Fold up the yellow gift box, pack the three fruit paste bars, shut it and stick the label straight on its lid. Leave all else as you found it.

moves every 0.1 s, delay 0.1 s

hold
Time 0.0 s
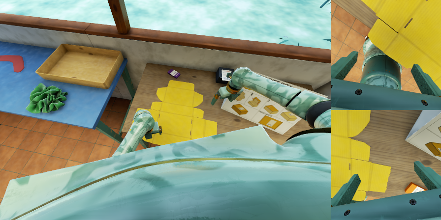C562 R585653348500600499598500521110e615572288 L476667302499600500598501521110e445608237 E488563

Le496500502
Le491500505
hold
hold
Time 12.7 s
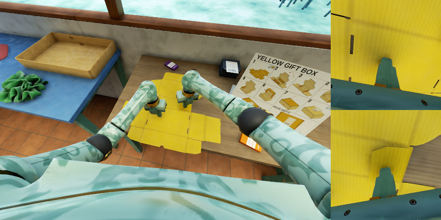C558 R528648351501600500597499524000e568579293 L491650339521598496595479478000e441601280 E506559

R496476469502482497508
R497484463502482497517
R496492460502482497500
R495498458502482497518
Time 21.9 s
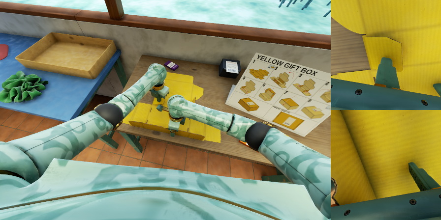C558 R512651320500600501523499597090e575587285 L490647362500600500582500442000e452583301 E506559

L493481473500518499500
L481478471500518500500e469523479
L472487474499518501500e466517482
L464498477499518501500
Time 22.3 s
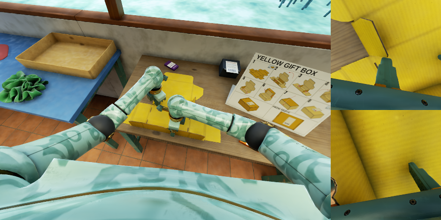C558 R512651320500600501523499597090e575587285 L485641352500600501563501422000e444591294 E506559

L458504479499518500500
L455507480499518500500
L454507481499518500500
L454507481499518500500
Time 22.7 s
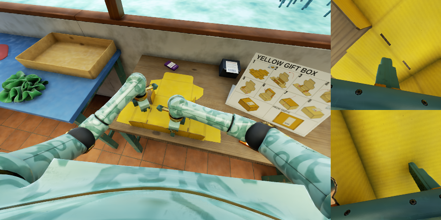C558 R512651320500600501523499597090e575587285 L468642342501600501539501408000e427597285 E506559

L455508480499518501500
L459507478499518501500
L464506475499518500500e466497473
L475505467499518500500e470497469
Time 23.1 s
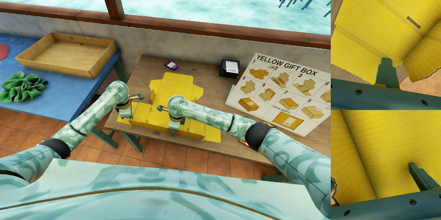C558 R512651320500600501523499597090e575587285 L449645333500600500513500401000e409596275 E506559

L487504462500517500500e475497470
L505503465500516500500
L522502474499514500500
L529501496499510500500
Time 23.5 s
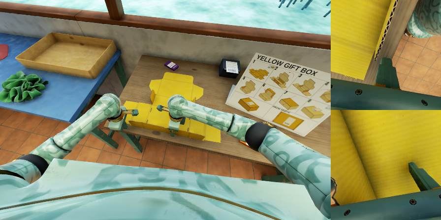C558 R512651320500600501523499597090e575587285 L447646318500600501487501401000e399595263 E506559

L529501518499507500500
L526501533
L524500538500501500500
L531500533e536503526
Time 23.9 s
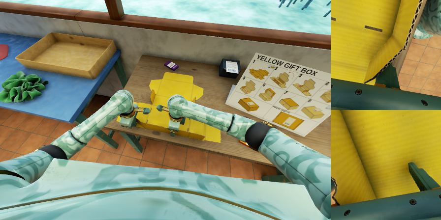C558 R512651320500600501523499597089e575587285 L458647325500600499478500402000e408598271 E506559

L539500520e538504519
L543500504
L542500490
L534500474
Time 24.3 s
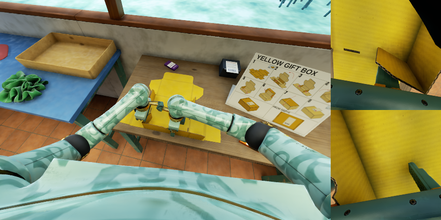C558 R512651320500600501523499597090e575587285 L475646331500600500478500402000e423599280 E506559

L525499470500500500510
L516492497
L512486530499500500525
L507485549
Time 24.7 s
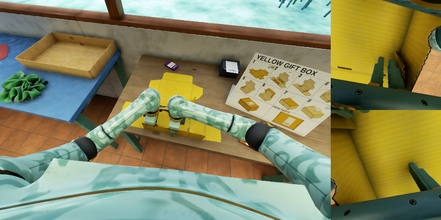C558 R512651320500600501522499597090e575587285 L485644327500600500478500402025e429601279 E506559

L506489553500500500529
L504494554
L502498555501500499531
L498501554
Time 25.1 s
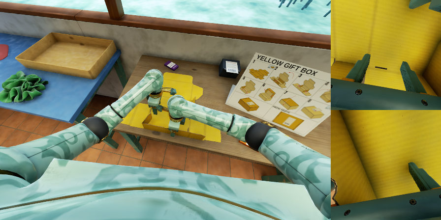C558 R512651320500600501522499597089e575587285 L487640349500600499478499402077e439592293 E506559

L493503549501500500516
L483507533
L475510516
L480508506
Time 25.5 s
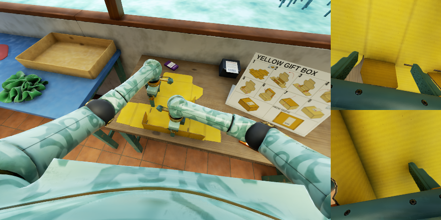C558 R512651319500600501522499597089e574587285 L483642364500600499478499402108e445581304 E506559

L493503502
hold
hold
hold
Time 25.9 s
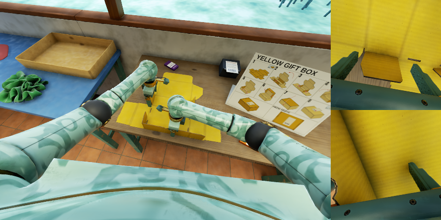C558 R512651320500600501522499597089e575587285 L480643365500600500478500402108e442582304 E506559

hold
L499502502
hold
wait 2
R501511498 L499503496500499500500
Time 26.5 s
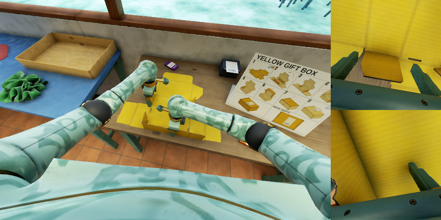C558 R512651320500600501522499597089e575587285 L479643365500600500478500402108e442582304 E506559

R501512498 L499505491
R501513497 L498501491
R501514497494500501497 L498495495
L498492493
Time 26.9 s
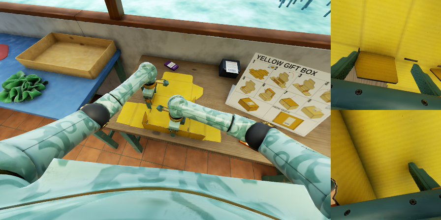C558 R512651320500600501522499597089e575587285 L479643363500600501479501402109e440585301 E506559

L498490491
L497489488
L496489485
R501514497 L496489481497500500500
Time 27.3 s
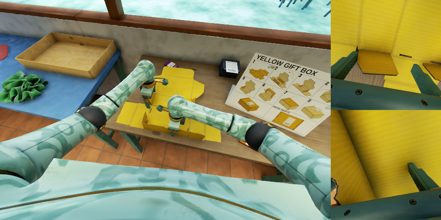C558 R512651320500600501522499597087e575587285 L478638360500600502479502402109e436587299 E506559

L495490478
L495492476494500501500
L494494475491500502500e496506493
L494498474491500502500e495505493
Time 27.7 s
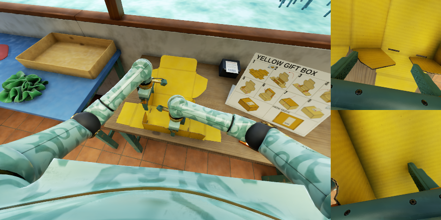C558 R512651320500600501522499597087e575587285 L477631352501600502479502402109e431590296 E506559

L494503474e486503494
L494508475497500501500e479503491
L495512479500500500490e482506487
L497513488500500499500
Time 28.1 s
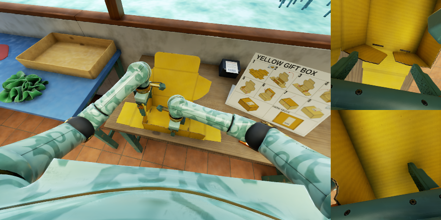C558 R512651320500600501522499597087e575587286 L474629342499600499479498402108e425591293 E506559

L499512496498500500465
L499511500498500501500
L500510503
hold
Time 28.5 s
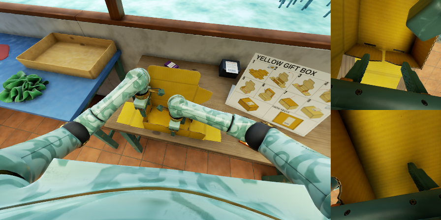C558 R512651321500600501522499597087e575587286 L474632338500600500479500402065e423593290 E506559

hold
R503493494 L500508503
R506472491493500501503 L499507502
R508454494 L499507501
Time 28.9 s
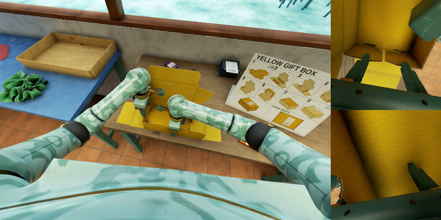C558 R513650319500600499522501597086e576586286 L474632338500600499479499402064e423593290 E506559

R511449492498500501496
R518457485499502500500
R526468477499504500470
R532480470500506499500
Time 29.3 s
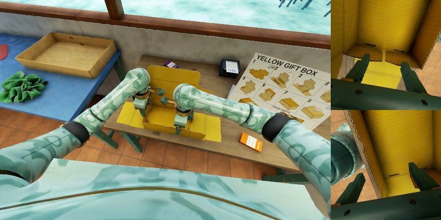C558 R518630314499600497524503597089e586578289 L474632338500600500479500402064e423593289 E506559

R536491466501507499460
R538503466501508499467
R537515469500509499462e535506464
R527532479500511499500
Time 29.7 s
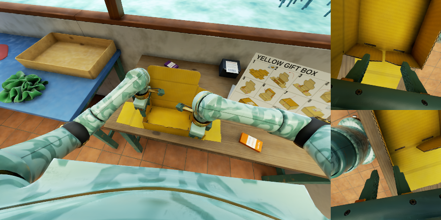C558 R533626301500600500533500594027e602574281 L474632338500600500479500402064e423593289 E506559

R516545492500513500495
R510543507500516500500
R508532520500517500500
R504517534500517500500
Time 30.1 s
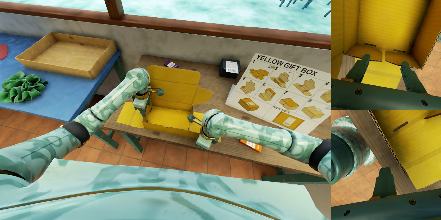C558 R541642296500600500551500586000e608581268 L474632338500600500479500402064e422593289 E506559

R498505543500518500500
R486500544500518500500
R473500537500518500500
R462499522501517500500
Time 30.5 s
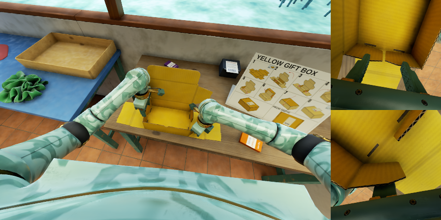C558 R540647313500600499572500569000e600583275 L473632338500600500479500402063e422593289 E506559

R456499509501517500500
R456500492500517500500
R463496482500517500500
R480478490500515500500
